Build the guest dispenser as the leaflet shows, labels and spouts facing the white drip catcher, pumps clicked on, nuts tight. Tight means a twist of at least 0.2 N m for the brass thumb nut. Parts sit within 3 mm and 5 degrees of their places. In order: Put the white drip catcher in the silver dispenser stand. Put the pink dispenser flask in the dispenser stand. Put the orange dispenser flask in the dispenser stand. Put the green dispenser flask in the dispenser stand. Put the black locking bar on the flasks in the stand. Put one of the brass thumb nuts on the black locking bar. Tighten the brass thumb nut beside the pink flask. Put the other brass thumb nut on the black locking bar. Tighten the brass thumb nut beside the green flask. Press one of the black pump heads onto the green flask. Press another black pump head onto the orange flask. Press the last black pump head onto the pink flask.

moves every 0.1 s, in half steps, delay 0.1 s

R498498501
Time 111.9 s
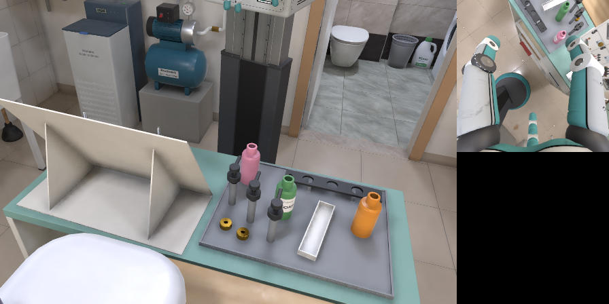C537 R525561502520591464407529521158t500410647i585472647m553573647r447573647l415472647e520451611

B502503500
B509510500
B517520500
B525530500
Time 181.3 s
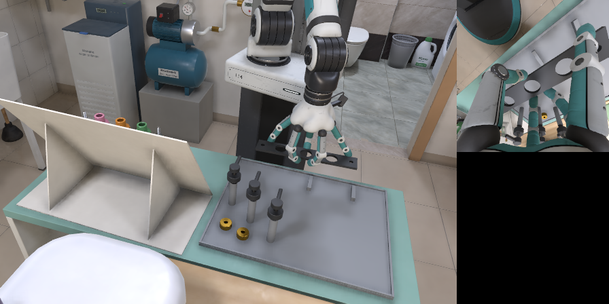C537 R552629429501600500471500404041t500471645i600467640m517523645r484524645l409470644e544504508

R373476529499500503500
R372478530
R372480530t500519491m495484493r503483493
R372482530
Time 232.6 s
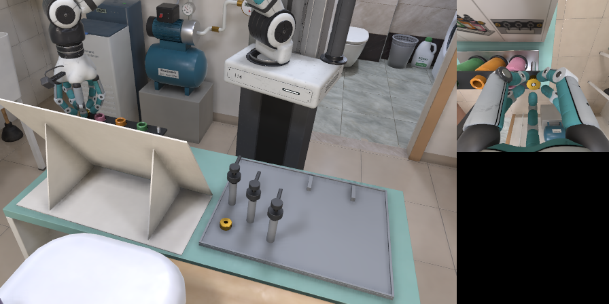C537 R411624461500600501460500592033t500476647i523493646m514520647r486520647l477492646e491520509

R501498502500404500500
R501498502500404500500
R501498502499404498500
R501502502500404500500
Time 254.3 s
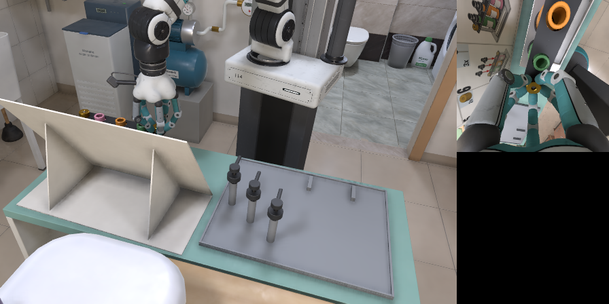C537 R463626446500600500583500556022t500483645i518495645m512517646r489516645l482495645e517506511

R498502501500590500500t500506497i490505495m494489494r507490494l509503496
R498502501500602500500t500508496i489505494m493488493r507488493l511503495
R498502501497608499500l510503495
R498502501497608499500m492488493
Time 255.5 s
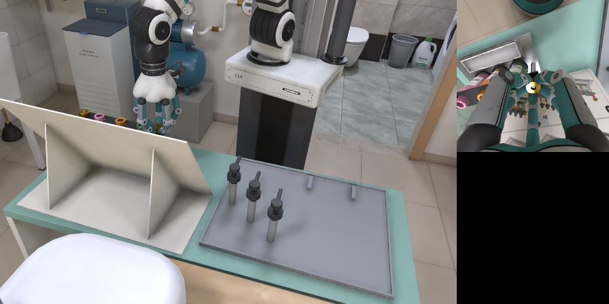C537 R463626446500600500494500400021t500482645i518494645m512515645r489515645l483495645e517506511

R500502500498608501500
R500502500498608501500
R500502500498608501500
R500502500498608501500
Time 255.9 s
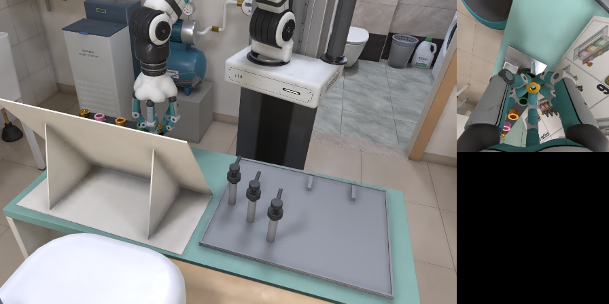C537 R463626446500600500425500434021t500482645i518494645m511516645r489515645l482494646e517506511

R500502500498608501500
R500502500500608500500
R500502500500608500500t500509496i491506496m494489494l511505494
R499502498500608500500
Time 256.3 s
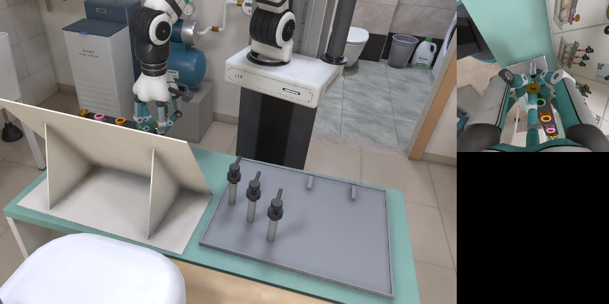C537 R463626446500600501400500506021t500482645i518494645m511516645r488515645l482494646e517506511

R499500498498608501500
R499502498498608501500
R499502498500608500500
R499502498500606500500m494488493r509488492
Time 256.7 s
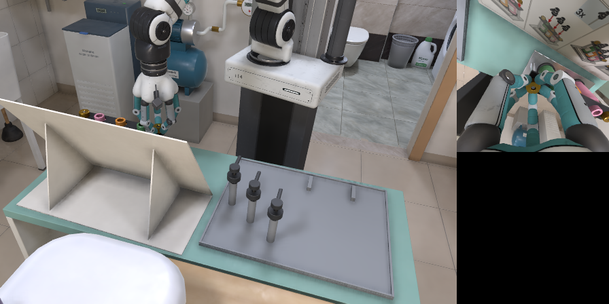C537 R463626446500600500433500575022t500483645i518495645m511516646r488516646l482495646e517506511

R498502501500596500500
R498500501500582500500
R498500501500558500500
R500502500500532500500
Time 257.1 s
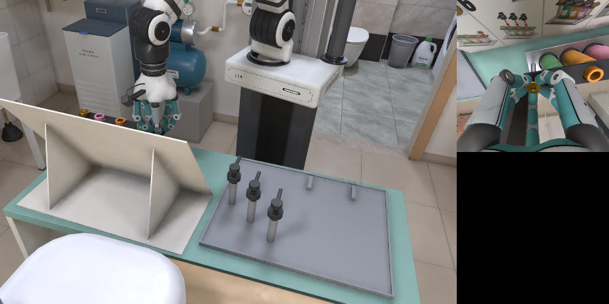C537 R463626446500600500492500600022t500483645i518495645m511517646r489516646l482495645e517506511

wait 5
R498500501t500504497i495503497m496492496r505492495l507502496
Rt500501499i499501499m499499499r501499499l501500499
Rt500499500i501500500m500501500r500501500l499500500
hold
Rt500499500i501500500m501500500r500500499
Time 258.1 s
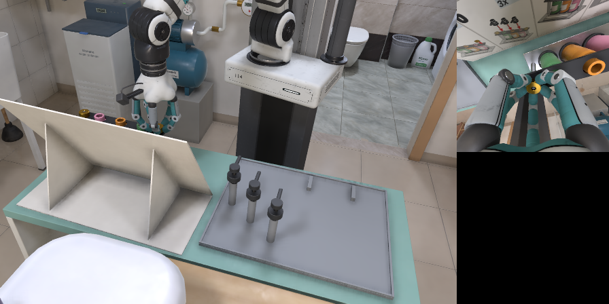C537 R463626446500600501500499600025t500482645i519495645m512519646r488518646l481495646e517506511

R501498502t500499500i501500500m501500500l499499500
R501496502t500498500i502499500m502501500r499501500l498499500
R499494503498496501500r499501500
R499490503498466501500
R500488504500432500500
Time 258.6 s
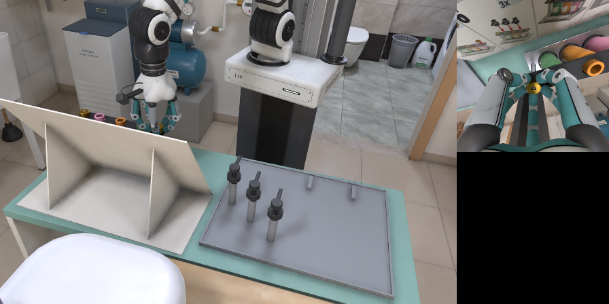C537 R463625446500600500497500600029t500480645i521494645m513520646r487519646l479494646e517506511

R500492504500410500500t500499500m499499500
R500496504500400500500t500497501i501499500m500499500l499499500
R500498504500396500500i502499501m501500500r499500501
R501498502500394500500t500497501l499499501
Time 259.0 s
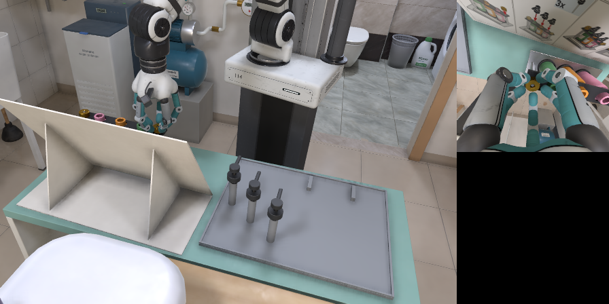C537 R463624446500600500435500576030t500478645i521494645m513519646r487519646l478494646e518506512

R501498502500394500500i501499501l499499501
R499498503500396500500
R499500503500396500500
R499500503500394500500
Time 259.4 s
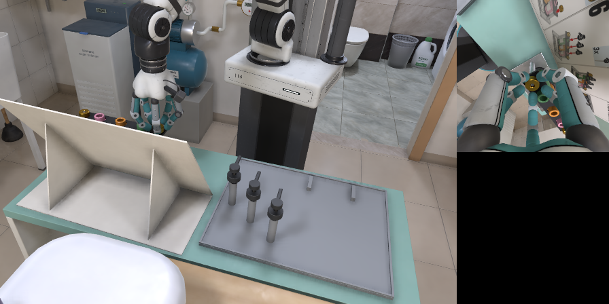C537 R463624446500600500400500509032t500476646i523493647m514520646r486520647l477493647e518506512

R501498502500394500500
R500498504500396500500
R500498504500396500500
R499498503500394500500
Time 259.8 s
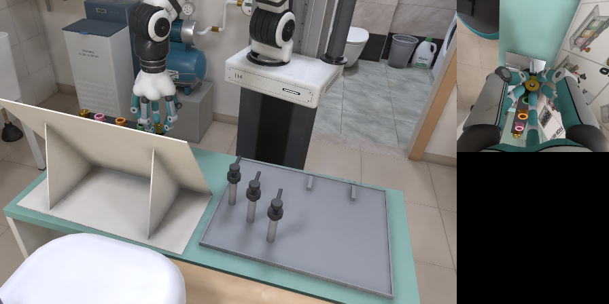C537 R463624446500600500422500437032t500476646i523493647m514520646r486520647l477493647e518506512

R499498503500394500500
R499500503500394500500
R501500502500396500500
R501498502500396500500
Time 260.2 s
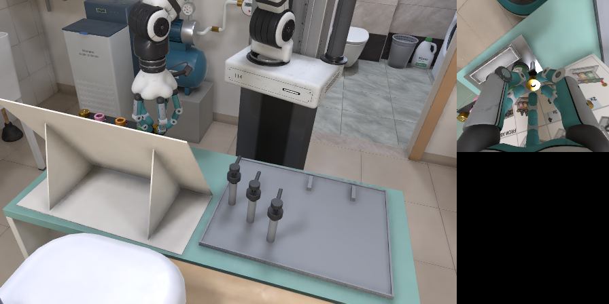C537 R463624446500600500489500401032t500476646i523493647m514520646r486520647l477493647e517506512

R499498503500394500500
R499498503500394500500
R499498503500396500500
R501498502498396501500
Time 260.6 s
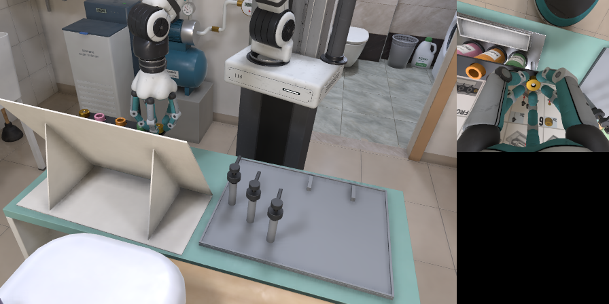C537 R463624446501600500561500421032t500476646i523493647m514520646r486520647l477493647e517506512

R501498502498394501500
R499498503500394500500
R499500503500396500500
R501502502500408500500
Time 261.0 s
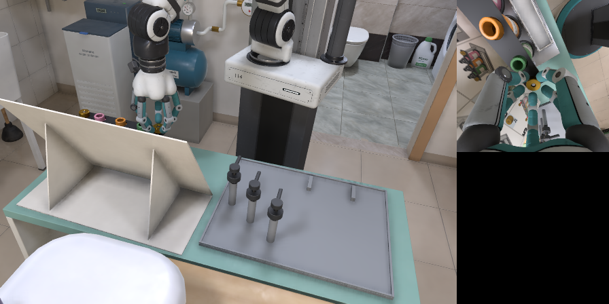C537 R463624446501600500599499486032t500476646i523492647m514520646r486520647l477493647e517506512

R501504502500424500500
R501504502498452501500
R499504503498476501500
hold
